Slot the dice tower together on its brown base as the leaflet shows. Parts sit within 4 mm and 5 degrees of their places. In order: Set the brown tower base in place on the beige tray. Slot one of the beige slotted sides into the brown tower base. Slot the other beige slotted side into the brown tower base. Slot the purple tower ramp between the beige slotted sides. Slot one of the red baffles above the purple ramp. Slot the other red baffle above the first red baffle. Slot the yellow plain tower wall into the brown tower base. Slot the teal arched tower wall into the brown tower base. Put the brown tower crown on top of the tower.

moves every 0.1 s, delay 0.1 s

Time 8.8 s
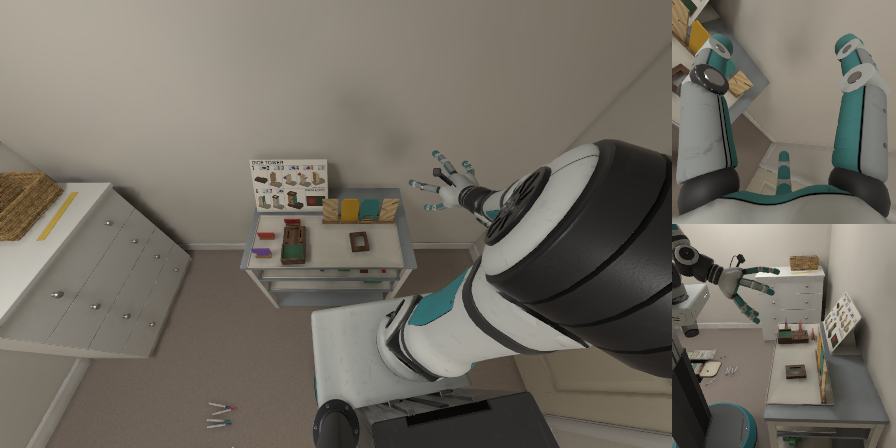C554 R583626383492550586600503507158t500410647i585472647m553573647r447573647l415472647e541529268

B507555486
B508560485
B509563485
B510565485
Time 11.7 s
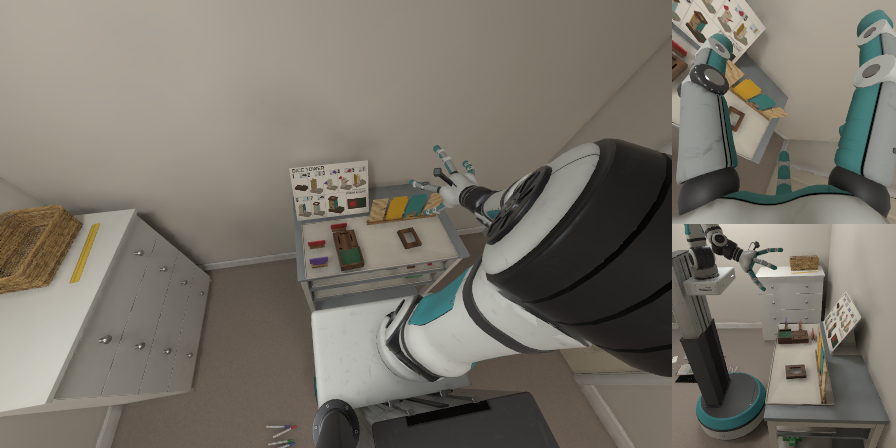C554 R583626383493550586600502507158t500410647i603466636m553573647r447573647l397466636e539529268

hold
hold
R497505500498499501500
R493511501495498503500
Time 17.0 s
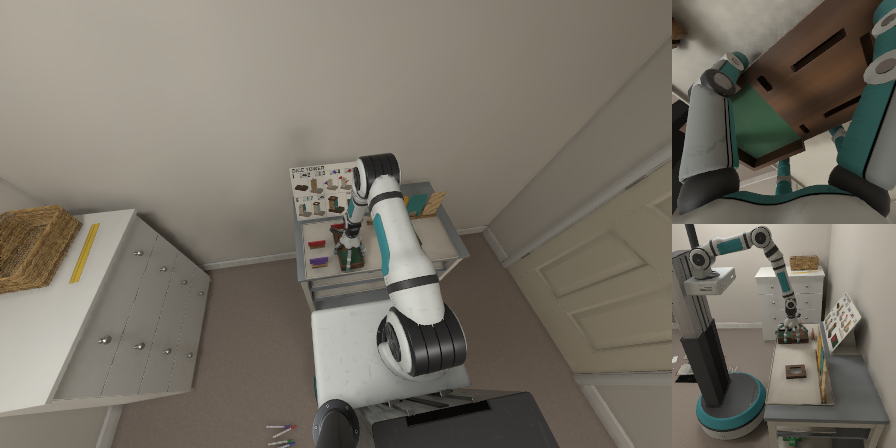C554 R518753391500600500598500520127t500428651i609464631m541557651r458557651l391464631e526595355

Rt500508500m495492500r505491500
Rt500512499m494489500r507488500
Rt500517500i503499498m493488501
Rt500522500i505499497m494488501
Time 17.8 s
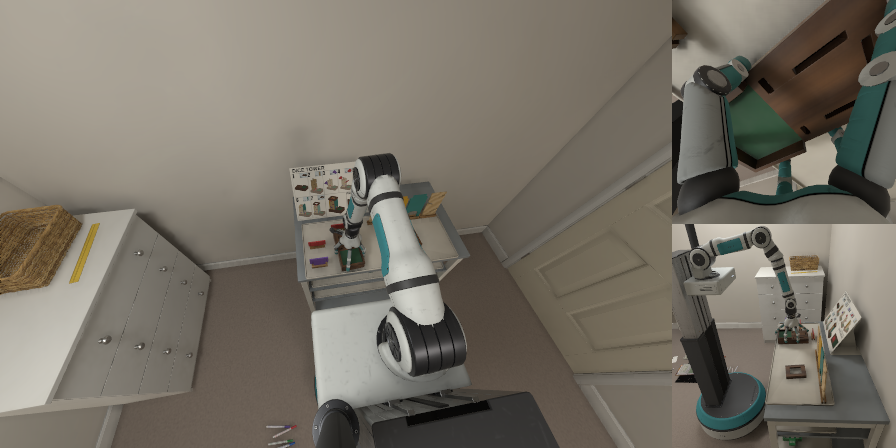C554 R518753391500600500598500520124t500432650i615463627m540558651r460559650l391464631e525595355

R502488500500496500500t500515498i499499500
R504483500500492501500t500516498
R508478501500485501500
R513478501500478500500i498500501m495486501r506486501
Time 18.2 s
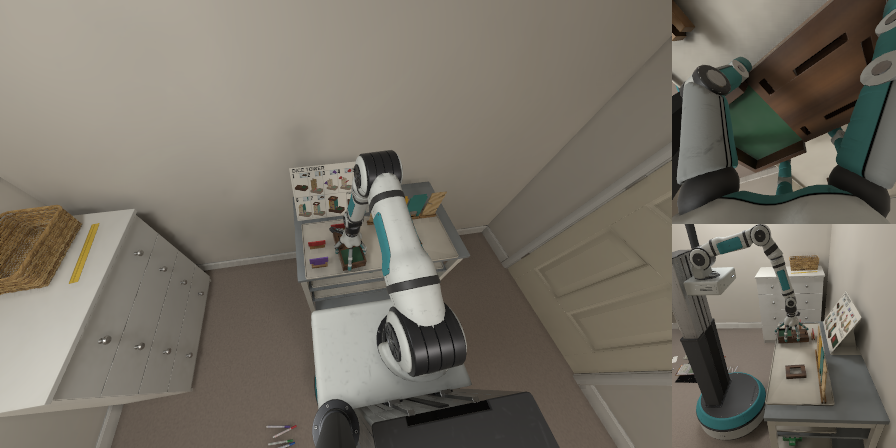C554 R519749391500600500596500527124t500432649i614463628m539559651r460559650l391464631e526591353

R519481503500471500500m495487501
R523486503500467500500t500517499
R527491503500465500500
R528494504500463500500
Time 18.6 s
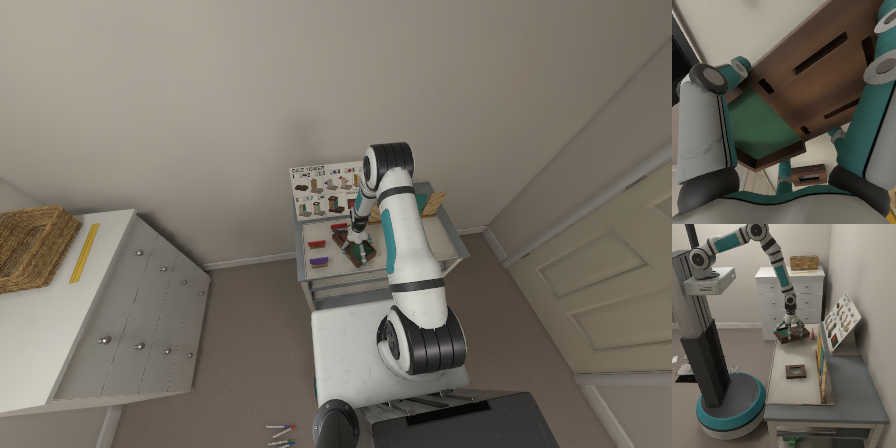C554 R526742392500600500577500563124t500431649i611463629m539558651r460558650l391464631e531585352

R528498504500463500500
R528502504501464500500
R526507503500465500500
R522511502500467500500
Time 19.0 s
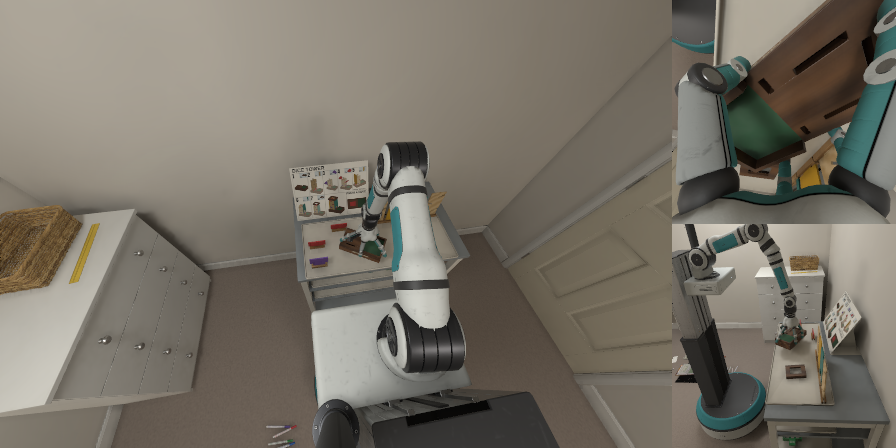C554 R538742394500600500532500595124t500431648i611463629m539558651r460558650l391464631e539586353

R516514502500473500500
R510515501500480500500
R505514500501488500500
R503510499501494500500
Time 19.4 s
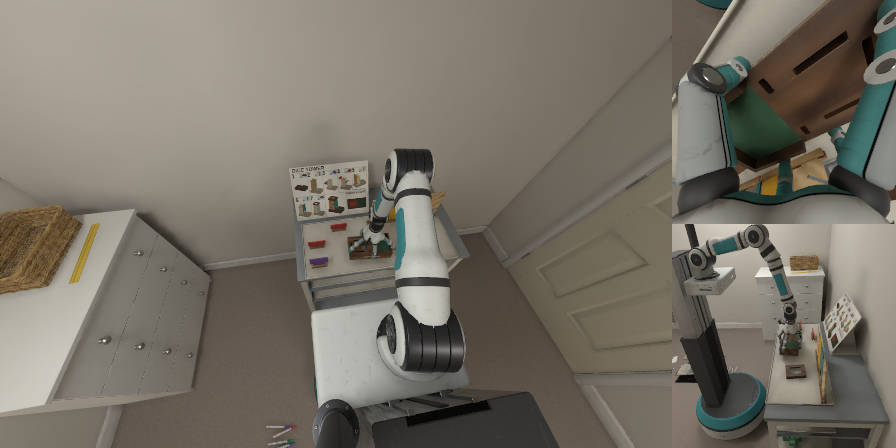C554 R545749395500600500491500600124t500431648i611463629m539558651r460558650l391464631e544592355

R501505499
R500501499
R500499499
hold
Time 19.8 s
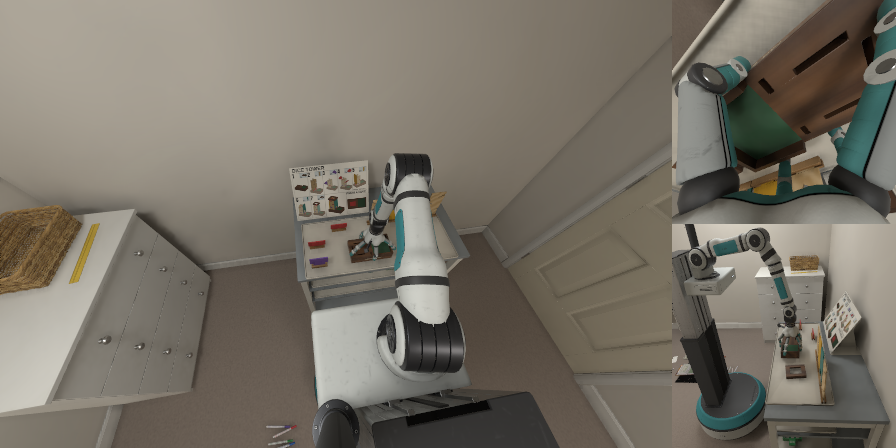C554 R546753395500600501485499599124t500431648i611463629m539558651r460558650l391464631e545596356

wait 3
R500498499
hold
hold
Rt500498502m501501501r500501501
R500498499t500504503m499499502r502497502
Rt500508504m497496503r504494503
Rt500509504m498496502r504494503
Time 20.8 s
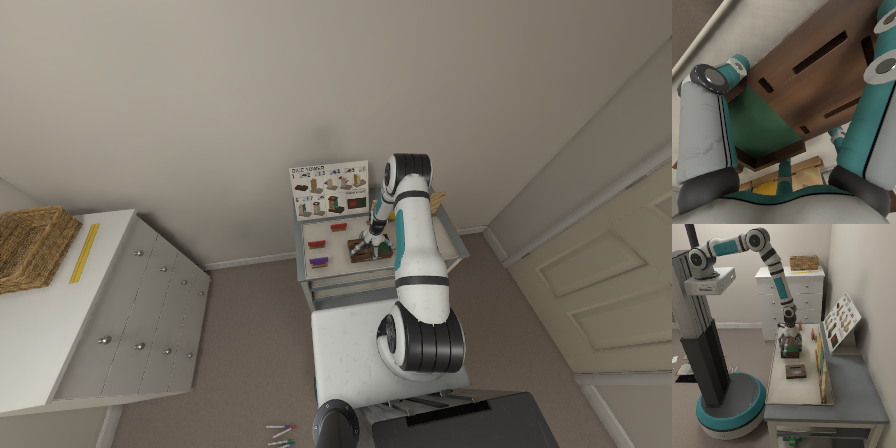C554 R546753395500600501485499599127t500429650i611463629m540559652r460559651l391464631e545595356

Rt500506503m500498502r503494503
Rt500500501m504502500r501496502
R500501499t500492499m507506499r498499501
Rt500484496m508511496r493509497
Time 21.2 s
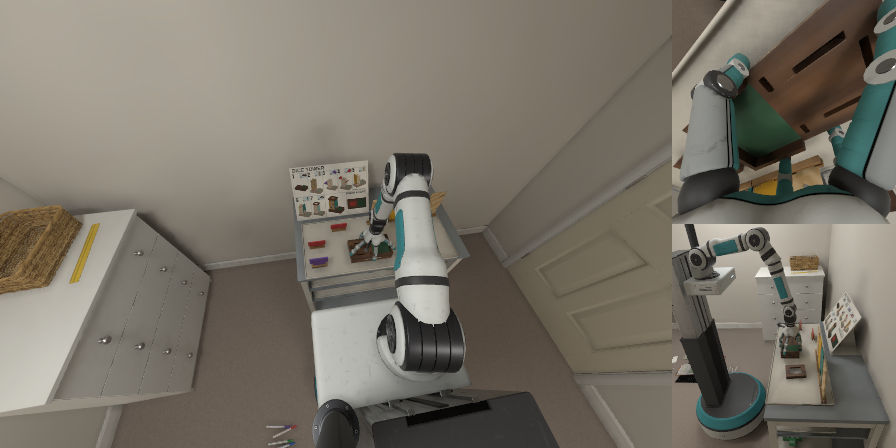C554 R546752395500600500485500599129t500428652i611463629m541560653r459561653l391464631e545595356

Rt500479493m507511496r490513495
R501502498t500482493m505508497r488515493
Rt500490496r493509496l497500498
Rt500499500r499501500l495499497
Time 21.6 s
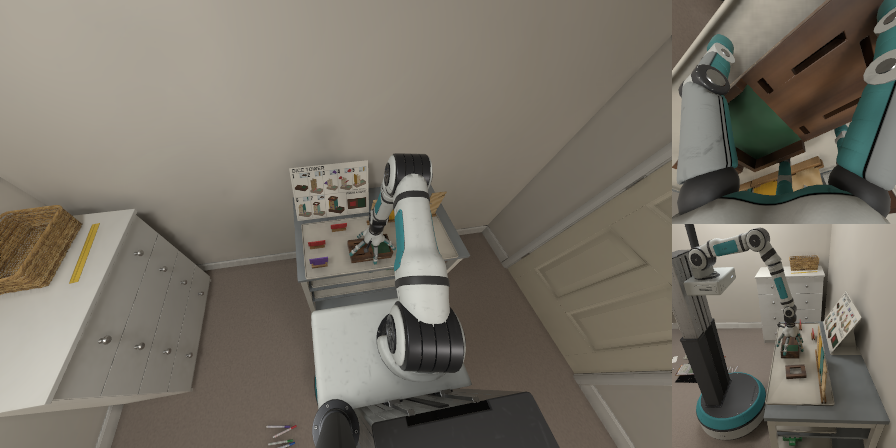C554 R546753395500600500485500599158t500408646i611463629m549571649r450572649l391464631e545596356

R500497499t500504502i501500500r503496502l495499497
R500496499l499500499
R500493499t500503501i500501500m501500499r501498500
R500487499m504504497l500500499
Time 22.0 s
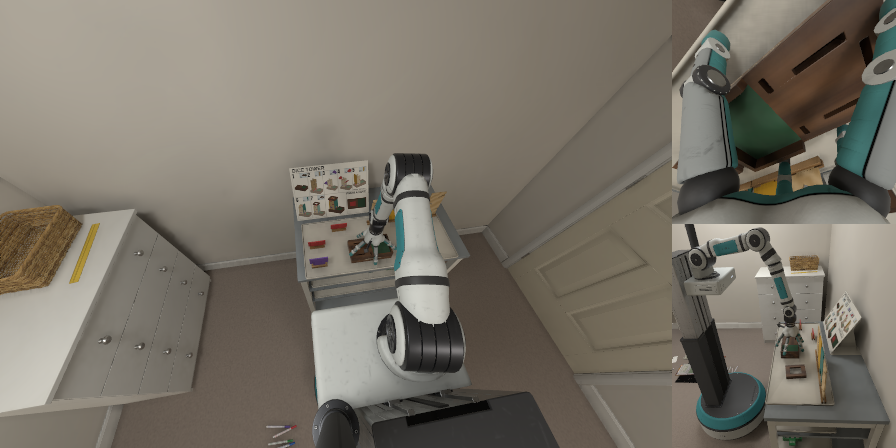C554 R546753395500600500485500599158t500408646i613463629m551573649r449572649l385463627e545595356

R501479500t500501500i499500500m505504496r498501498l501500500
R501473500t500501500m503502498l501500501
R503468500r498501499
R508465503501500499500m499497500
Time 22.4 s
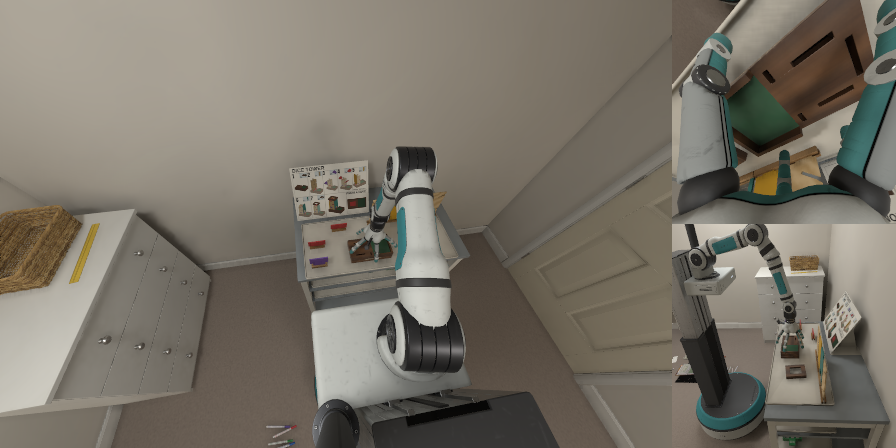C554 R546745395500600501485499599158t500410647i611464630m554575646r449572648l388464629e544588354

R515464508503499498500
R524464514504499498500
R532464518505499498500
R539466522506499497500
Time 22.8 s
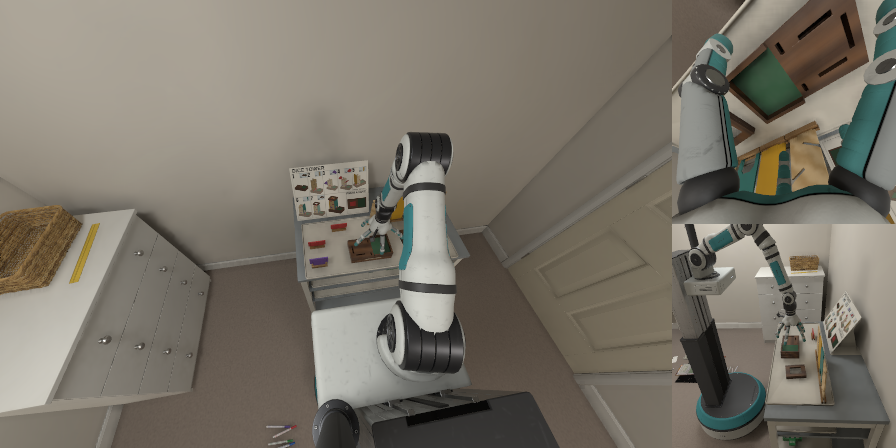C554 R552729399502600505484496599158t500410647i611464630m553572646r447573647l388464629e548576349

R543469524507500496500
R545472525507500496500
R546473526507499497500
R547475526507499497500
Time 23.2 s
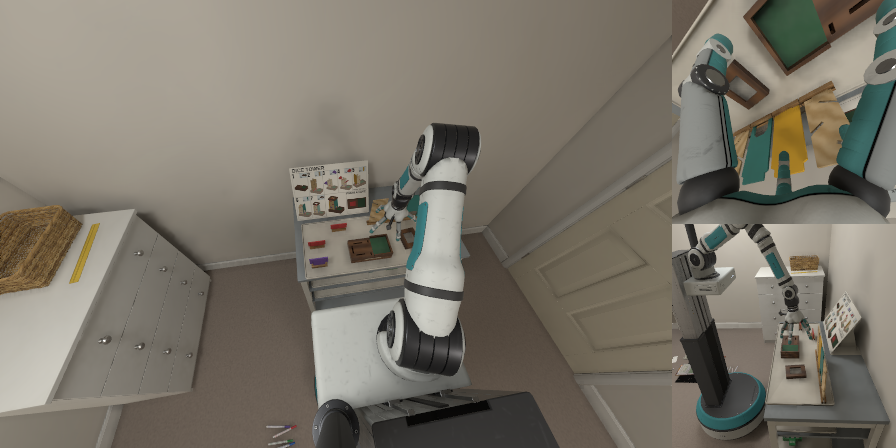C554 R570716410507599515483487598158t500410647i611464630m553572646r447573647l388464629e555569344

R547476526507499497500
R547477527507499496500
R547478527507499496500
R547479527507500497500
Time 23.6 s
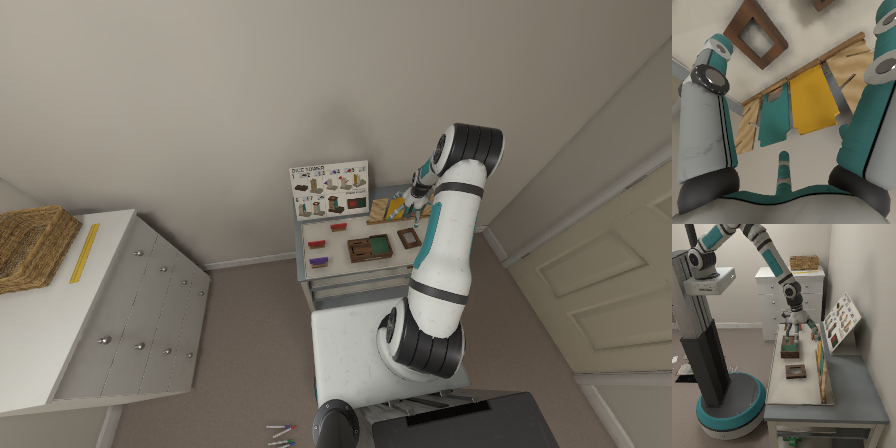C554 R591705422511596525480478596158t500410647i611464630m553572646r447573647l388464629e564569341

R548481527507500497500
R549485526507499496500
R548490526507499496500
R543499522507500497500
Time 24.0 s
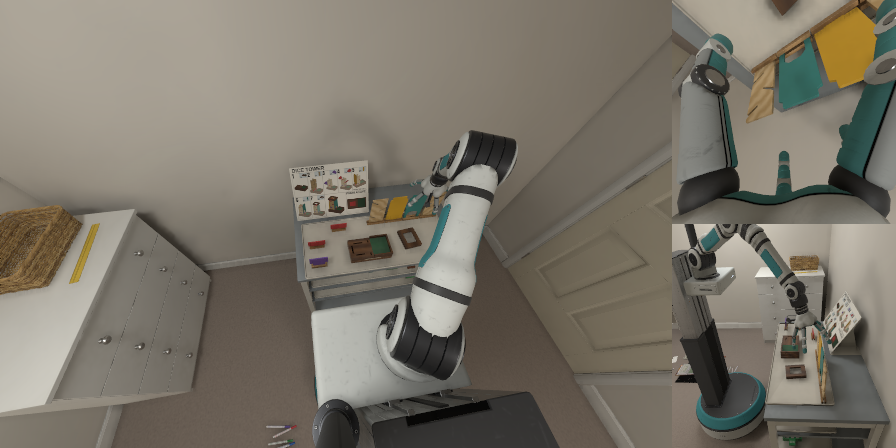C554 R612697435515593534478469593158t500410647i611464630m553572646r447573647l388464629e572574341

R537507518506500498500
R527512512504499498500
R517515506
R507512502502500499500
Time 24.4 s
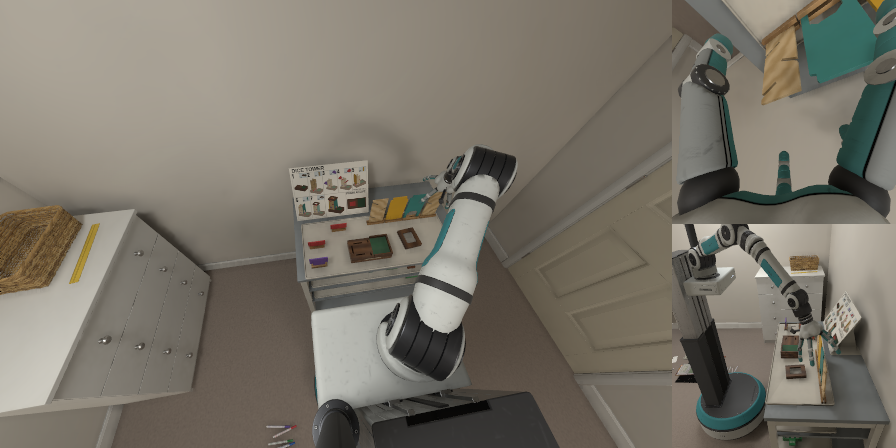C554 R628700444517590541476463590158t500410647i611464630m553572646r447573647l388464629e579585343

R502507500
R500503499
hold
hold
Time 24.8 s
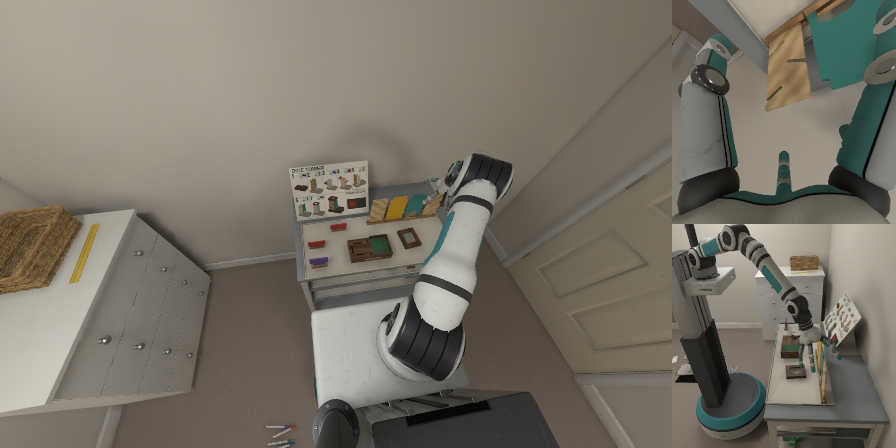C554 R631704445518589542476462589158t500410647i611464630m553572646r447573647l388464629e581589344

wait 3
R498498498
hold
hold
R499498499
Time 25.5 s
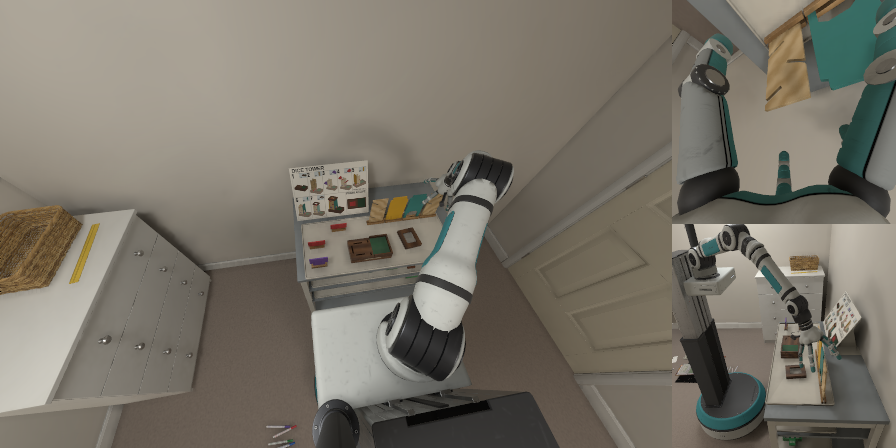C554 R631704444518589543476462589158t500410647i611464630m553572646r447573647l388464629e581588344

hold
Rt500503499i496502504m498498500r499501498l501500501
Rt500511503i487504510m490487504r506492503l512504509
Rt500530507i484505511r507490503l516505511
Rt500530506i484505510m491487503r508488504l516505511
Rt500531503i485505508m493491501r506491502l517505509
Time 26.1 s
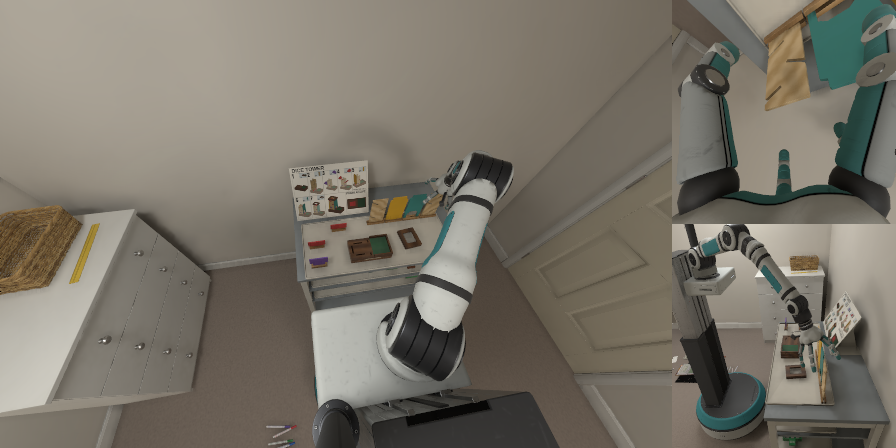C554 R631704445518589543476462589144t500422650i601467637m546563649r451568649l397466636e580588344

Rt500531499i487504506m495493500r505493501l514505507
Rt500531496i490503503m495494499r504494500l511504504
Rt500531492i493503502m496494499r504495500l509503503
Rt500528491i494502501m496494499r504495500l507502502
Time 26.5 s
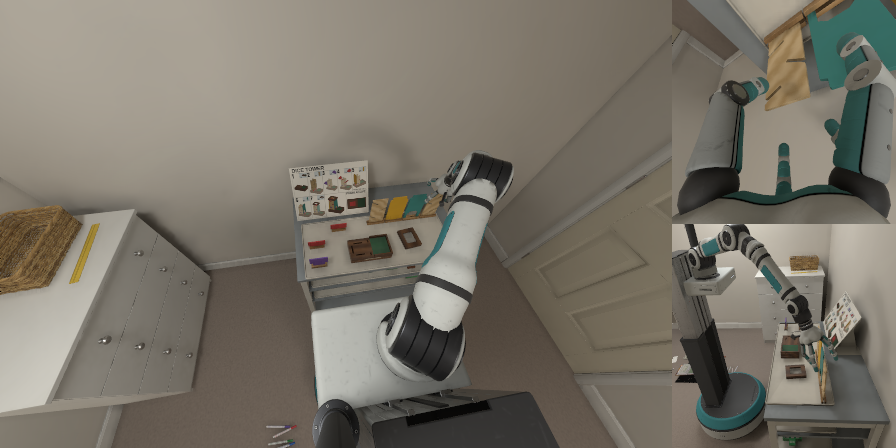C554 R631704445518589543476462589101t500463652i585472645m539554650r458558650l414472645e580588344

Rt500524490i494502501m496494499r504495499l507502501
Rt500521490i494502500m496495498r504495499l506502500
Rt500520489i496501500m496495498r503495499l504501500
Rt500516490r503495498
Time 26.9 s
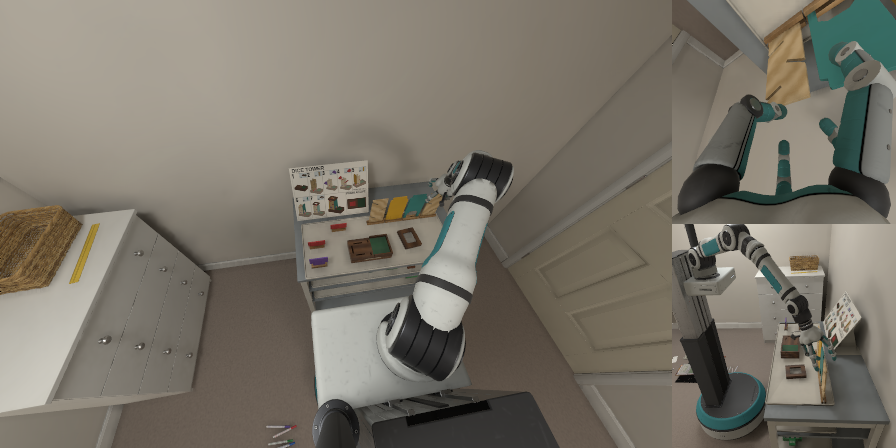C554 R631704444518589543476462589068t500495640i578475647m534547648r463551650l423475647e580588344

Rt500510494r503495498
R500502499r504496498
R502507499r503496498
R505515500
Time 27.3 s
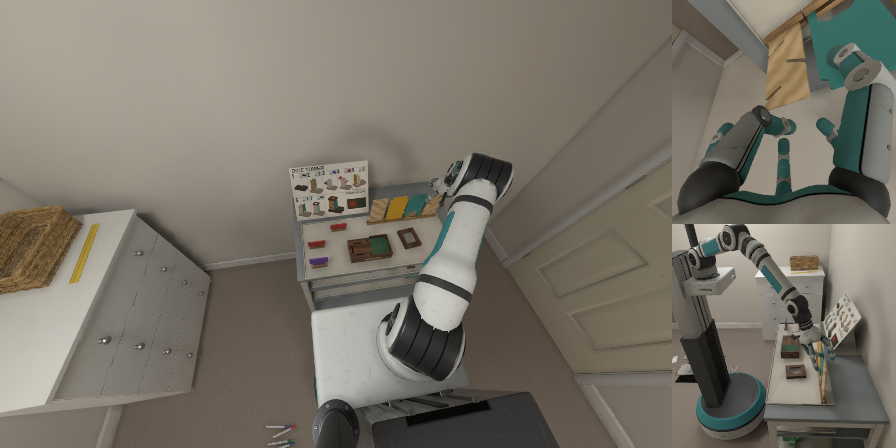C554 R631704445518589543476462589065t500511631i576475646m532544647r467546648l424475647e581589345

R506522500
R507527500
R507527500500500500500
R506523501
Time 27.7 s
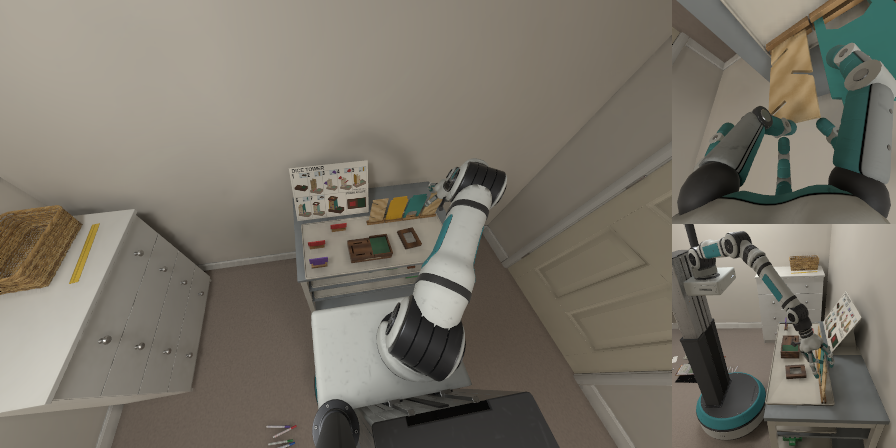C554 R633714445518589542476462589063t500511631i576475646m532544647r469543646l424475647e583597346

R504516502
R501509503
R499503502
R499500500
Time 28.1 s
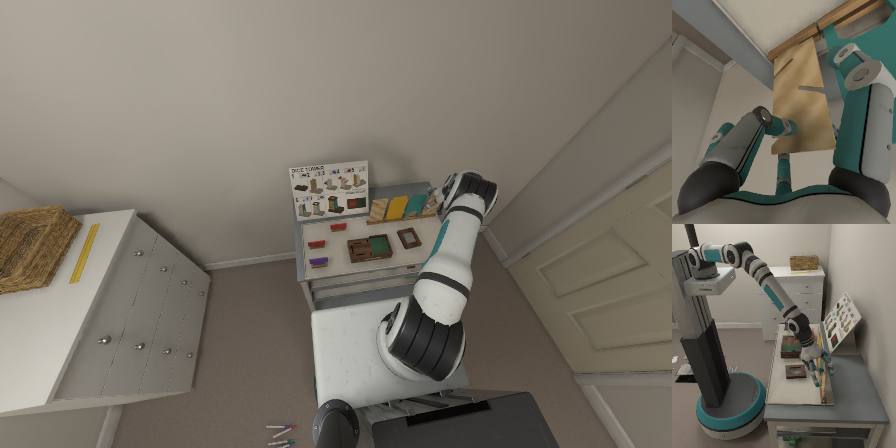C554 R635722446517589542476462590063t500511631i576475646m532544647r469543646l424475647e584606347

hold
hold
hold
Rt500501499m494491501r506493502
Rm496494503r504494503
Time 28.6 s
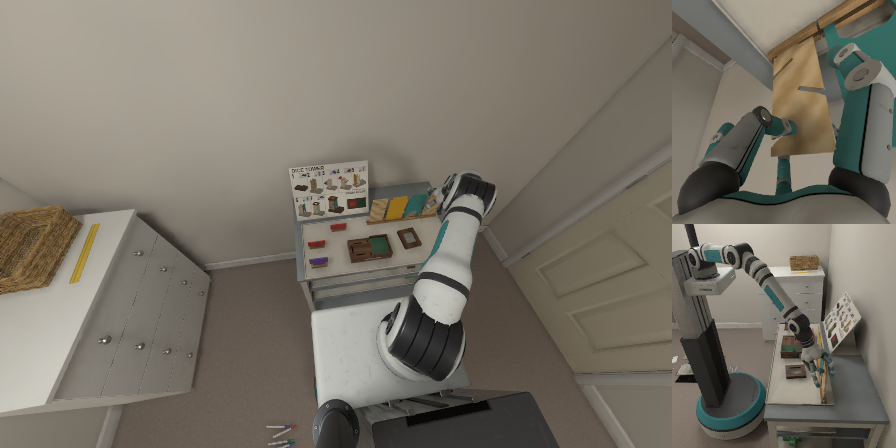C554 R635722447518589542476462589063t500511631i576475646m531543647r469543646l424475647e584607347

Rm496494503r504494503
Rm495493502r505493502
Rm493491500r506492501
Rt500500499m493490499r507491500
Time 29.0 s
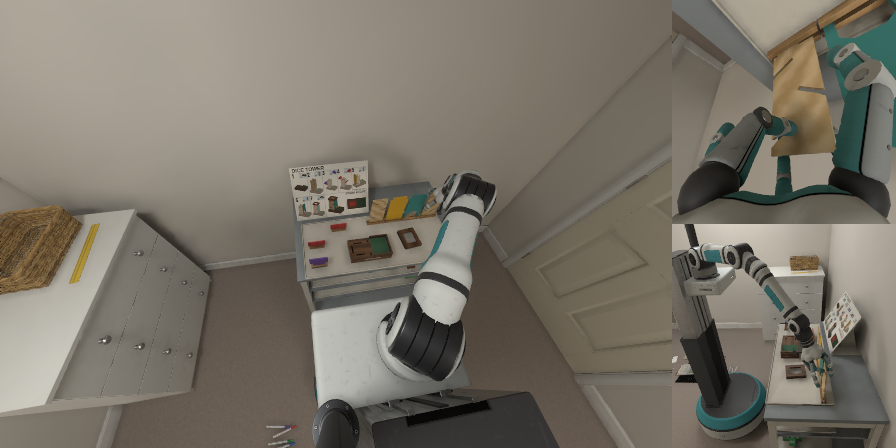C554 R635722447518589542476462589050t500513631i576475646m526535650r474535650l424475647e584607347

Rm492490499r508490499
Rt500502497m493490498r508489498
Rt500501497m493490498r508489497
Rt500499498m493489497r508488496
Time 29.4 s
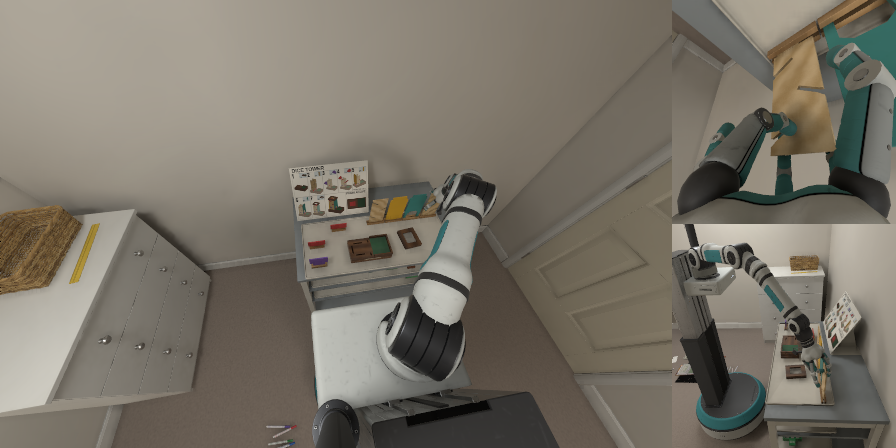C554 R635722447518589542476462589033t500512630i576475646m518526649r482526649l424475647e584607347

Rm494489497r507488496
Rt500502495m495489497
R499499499t500505496m497491497r503491497
R499497499t500508496m498492497r502492497
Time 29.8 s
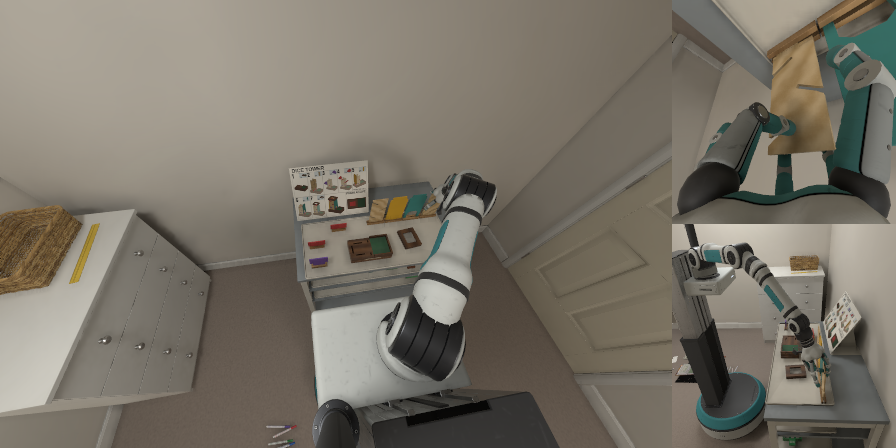C554 R635722447518589542476462589024t500510629i576475646m514521649r486521648l424475647e584607347

R499494499
R500489499
R500483498r502490496
R499476498m498490496
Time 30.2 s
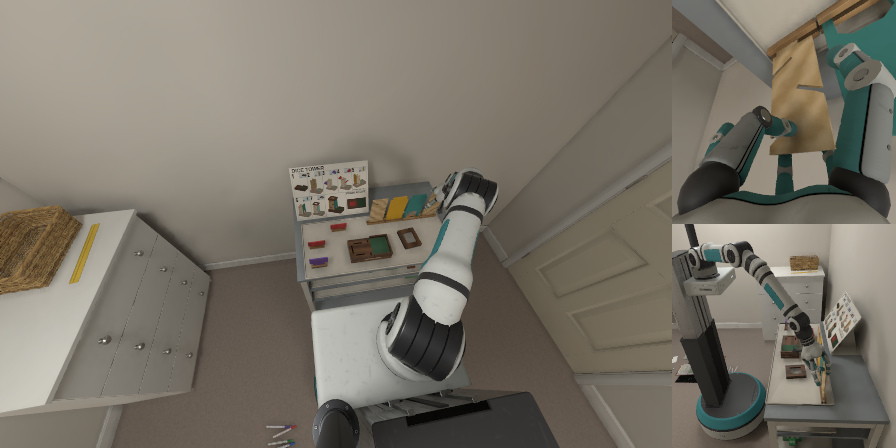C554 R635719447517589542476462589028t500512630i576475646m515523649r486523649l424475647e584605347

R499471498499501500500
R498470496499504500500
R497470492499508500500
R495471488499513500500m497490496
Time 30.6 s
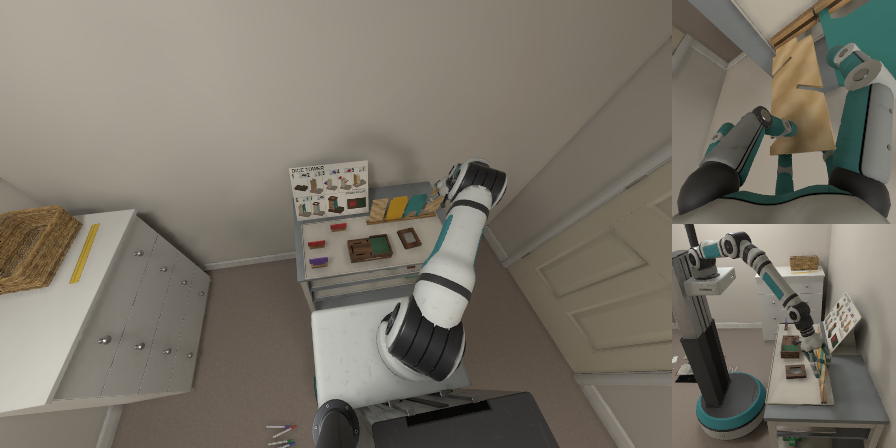C554 R635708446519589541480463591028t500512630i576475646m515523649r486523649l424475647e583596346

R492473484499517500500
R488476482499520500500
R484478481499522500500
R478481480498524500500
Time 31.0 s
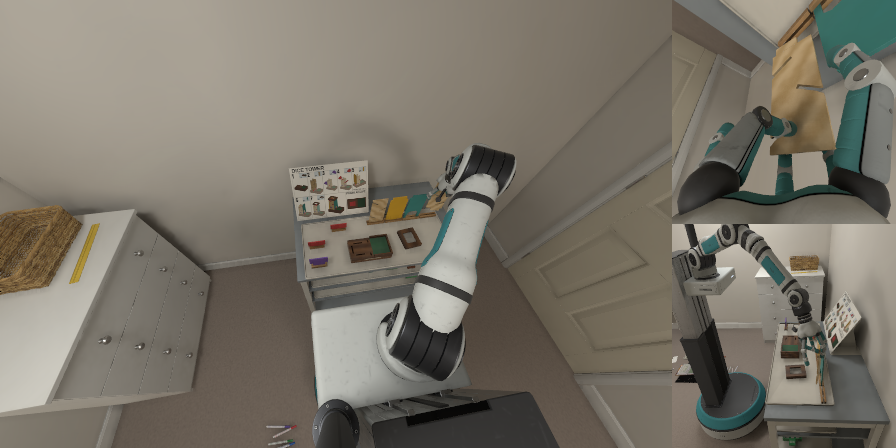C554 R632697439529590533505464593028t500512630i576475646m515523649r486523649l424475647e578583343

R473484480498526501500
R468486479498529501500
R463487477498532501500
R458489477498534501500
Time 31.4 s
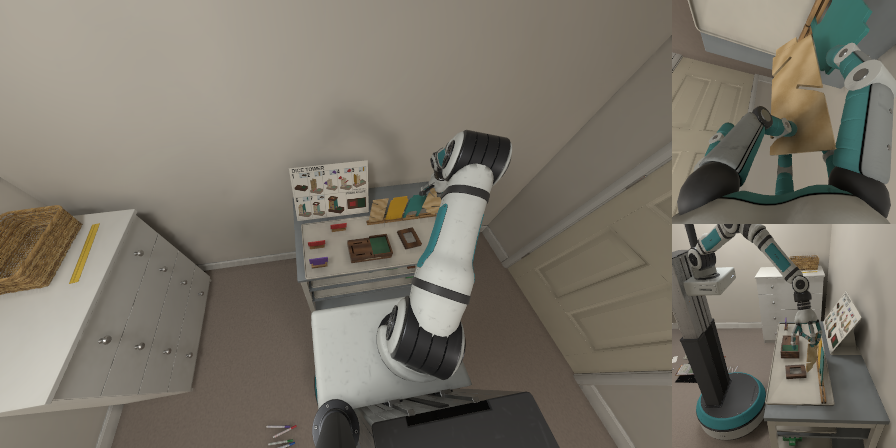C554 R620690430539591517542466584028t500512630i576475646m515523649r486523649l424475647e569573342

R454491477498536502500
R452494478498537502500
R452497479498537502500
R452499480498537503500
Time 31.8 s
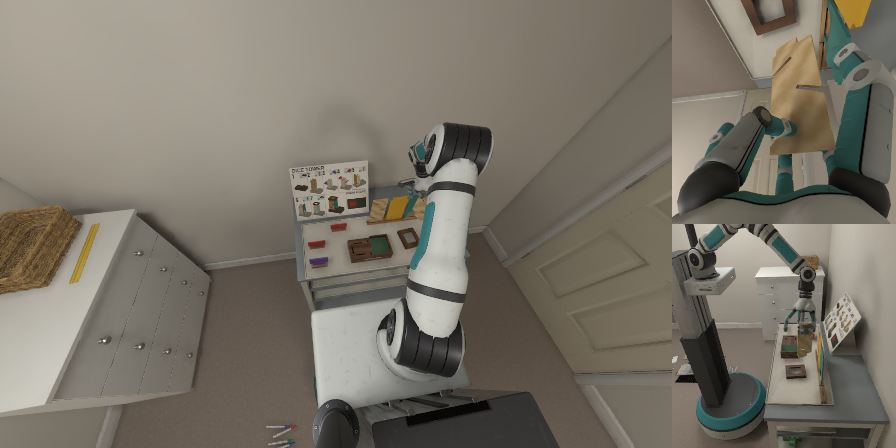C554 R601687420540591494580469551028t500512630i576475646m515523649r486523649l424475647e559569343

R452501480499537503500
R451503481499537503500
R451504482500536504500
R451505483500536504500
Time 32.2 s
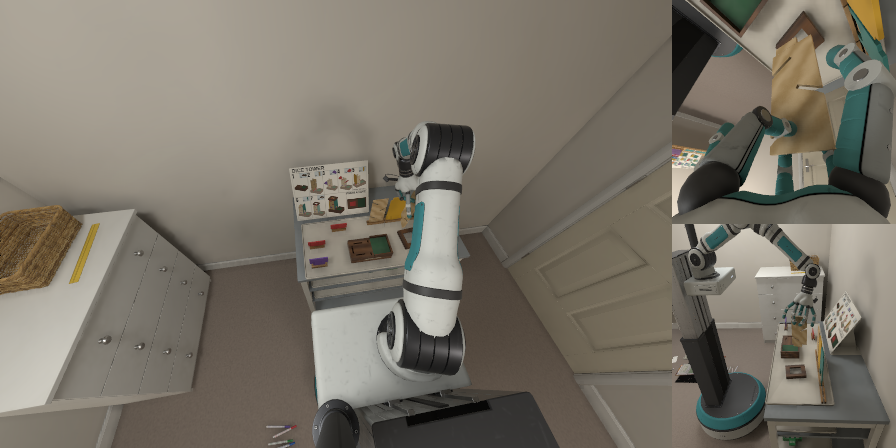C554 R579688411528592474596472502028t500512630i576475646m515523649r486523649l424475647e552570345

R451506483500537503500
R451508483501537503500
R452509483501537503500
R452511484501537503500
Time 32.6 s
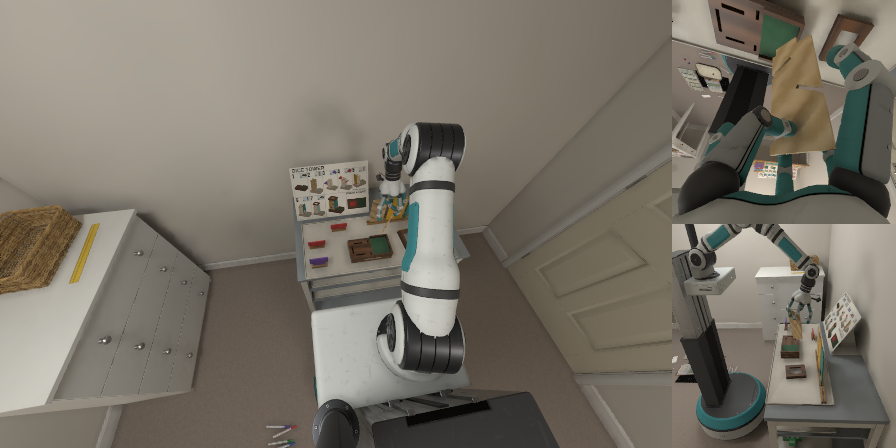C554 R558691404508594466583475451028t500512630i576475646m515523649r486523649l424475647e548570345

R453514485502537503500
R457517486502535503500
R461520488502532503500
R470523491502526502500
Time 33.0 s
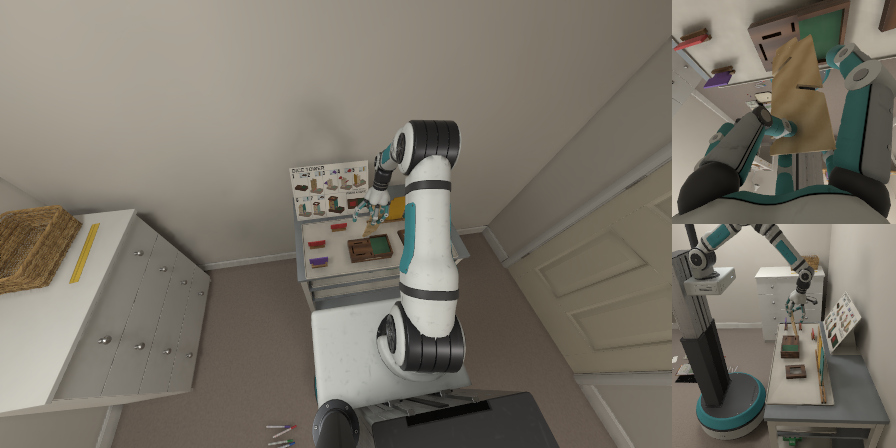C554 R538698398488594469547478415028t500512630i576475646m515523649r486523649l424475647e544567344

R480524493502519501500
R489520495501512501500
R495515498
R499509499
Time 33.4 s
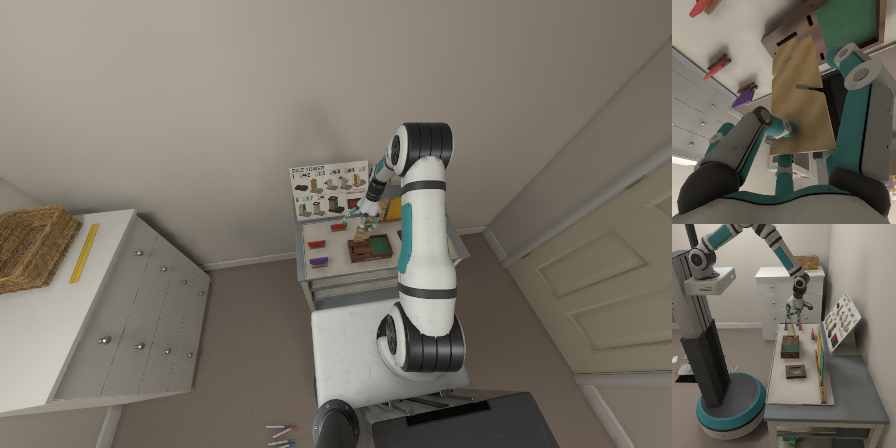C554 R530707396480595475525480405028t500512630i576475646m515523649r486523649l424475647e542569345

R500505499
hold
hold
hold
hold
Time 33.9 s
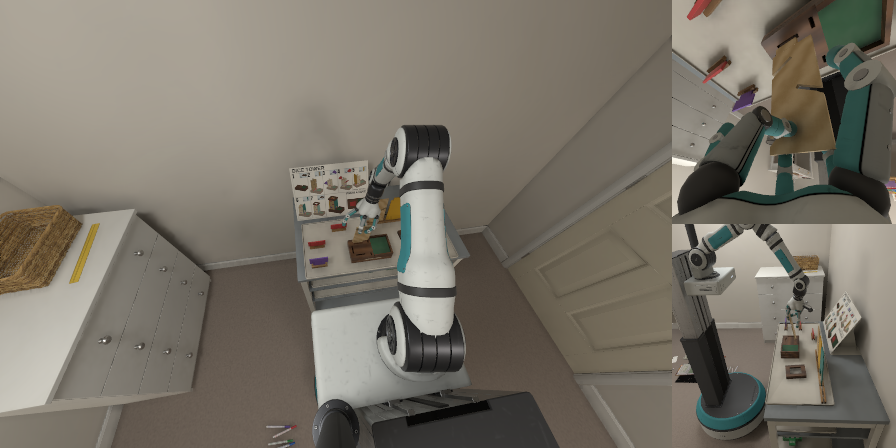C554 R530709396480595475525480405028t500512630i576475646m515523649r486523649l424475647e542571346

hold
R502499500
R503500500
R502500499
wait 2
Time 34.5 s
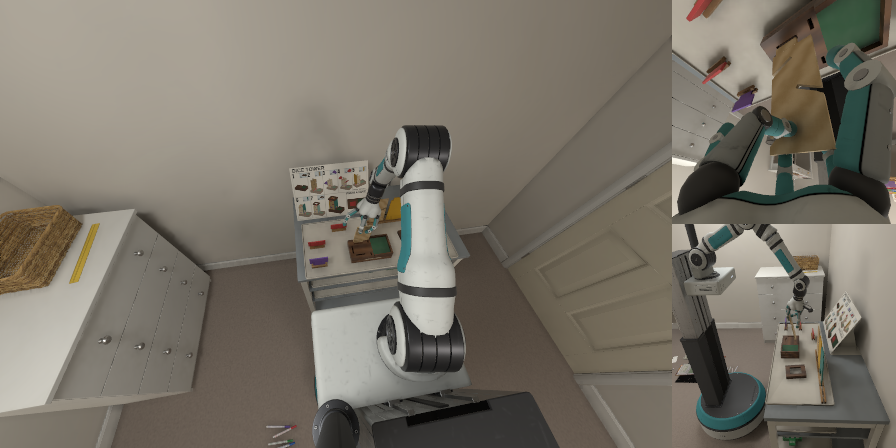C554 R530710396480595475525480405028t500512630i576475646m515523649r486523649l424475647e542572346

R500501500500501500500
R500503500
R500505501499501500500
R499506501499501499500
R500505500
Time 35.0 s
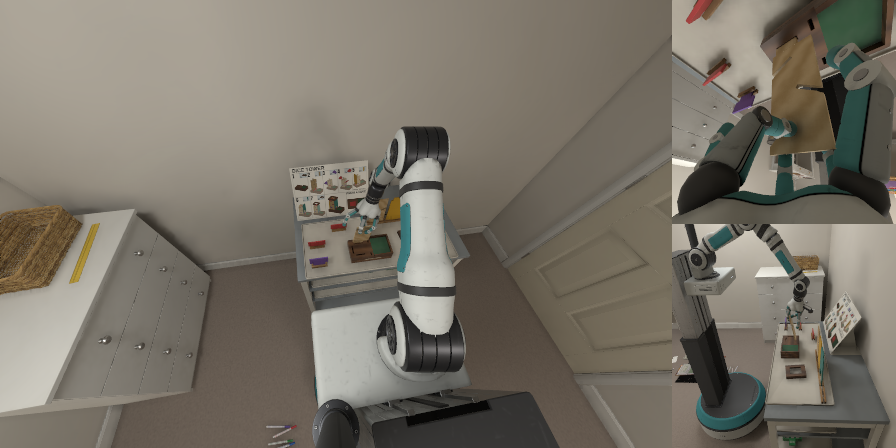C554 R530711397480595475524480405028t500512630i576475646m515523649r486523649l424475647e542573347

R500502499
R501501498
hold
R501501498
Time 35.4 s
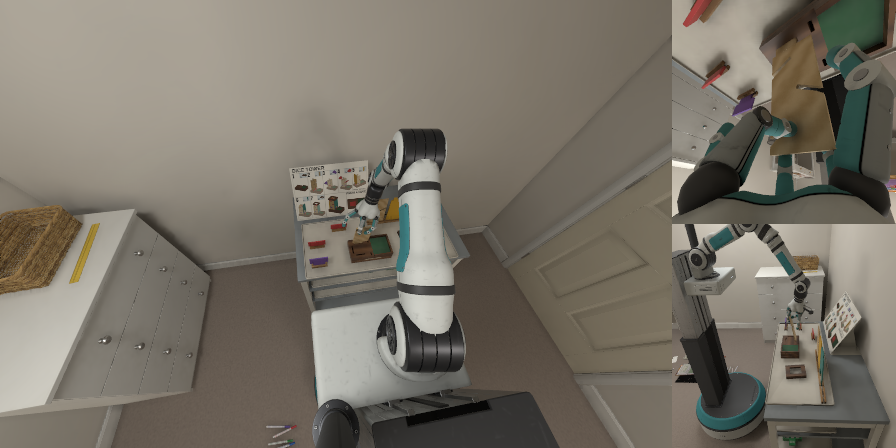C554 R530713397480595474523479405029t500513630i576475646m515523649r486523649l424475647e542574348

R501501496
R501501494
R502501493
R502500494
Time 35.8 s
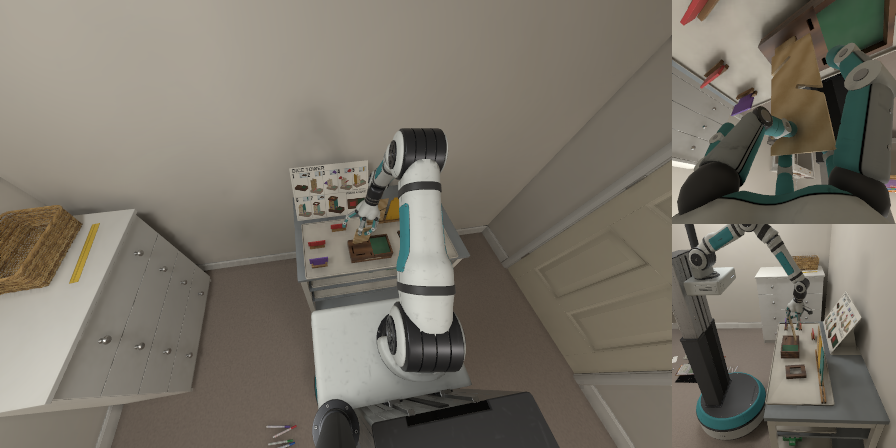C554 R530713396480595474523479405029t500513630i576475646m515523649r486524649l424475647e542574348

R501499495
R500499498498500500500
R500500503496500500500
R499501508493500499500
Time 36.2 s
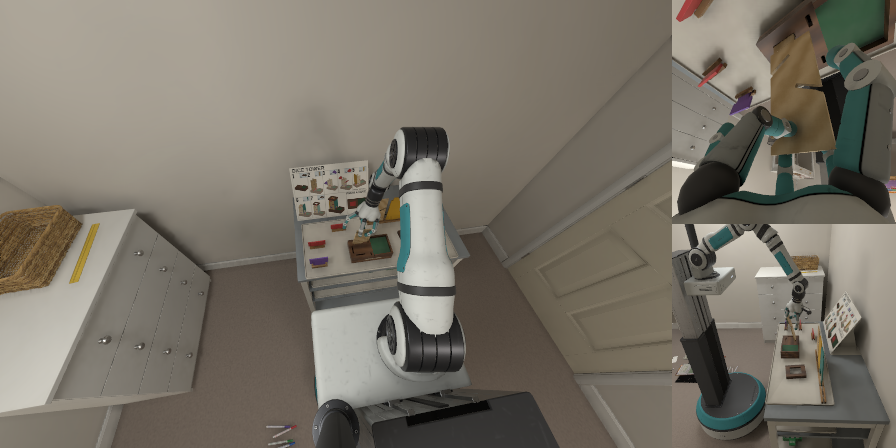C554 R530713394480595474523479405029t500512630i576475646m514523649r486524649l424475647e542573347

R499502512491500499500
R498502514491500499500
R498502514492500499500
R498501512493500499500
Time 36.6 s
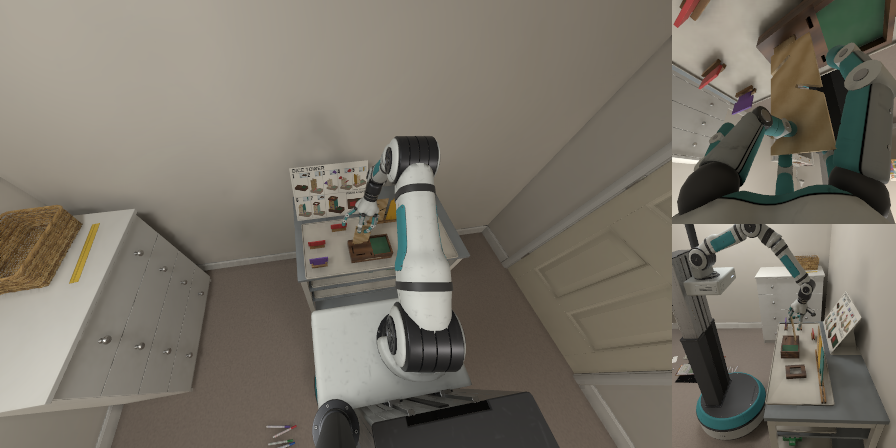C554 R529714399482591464522468408029t500512630i576475646m514523649r486523649l424475647e541582352

R499501509495500499500
R500500505
R500499501499500500500
hold
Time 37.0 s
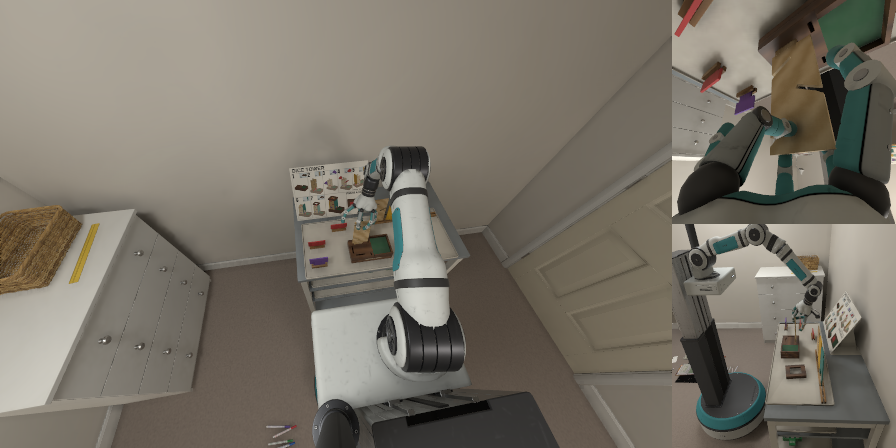C554 R529714403483589457522461410029t500512630i576475646m514523649r486523649l424475647e541589354

hold
R501500499
R501502499
R501505499
